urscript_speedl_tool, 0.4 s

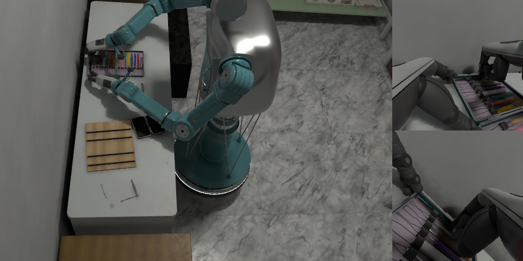R -306 1403 1335, -28 96 6, -96 -28 -8, 0, tips 21 44 80, 17 48 125, 6 43 75. L -231 1398 1240, -10 57 81, 99 8 6, 96, tips 15 12 123, 21 -106 124, 4 -106 126. Base. Camera 1598, 10 82 57, 99 -13 0

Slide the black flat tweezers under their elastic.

speedl(in_tool([0.005, 0.000, 0.000, 0.00, 0.00, 0.00]), a=5) # right
rq_move(255) # right
set_thumb([0.000, 0.000, 0.000]) # right
set_index([0.000, 0.000, 0.000]) # right
set_middle([0.000, 0.000, 0.000]) # right
speedl(in_tool([0.000, 0.000, 0.000, 0.00, 0.00, 0.00]), a=5) # left
rq_move(0) # left
set_thumb([0.000, 0.000, 0.000]) # left
set_index([0.000, 0.000, 0.000]) # left
set_middle([0.000, 0.000, -0.003]) # left
set_base([0.000, 0.000, 0.000])
